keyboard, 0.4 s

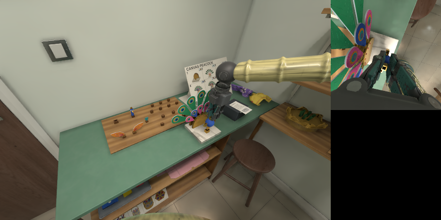R 251 455 521, 0 100 0, 51 0 -86, 14. Base. Head 0 39. Camera 597, 0 63 78, 100 0 0

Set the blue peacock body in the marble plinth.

> a1 f2 w1 x14
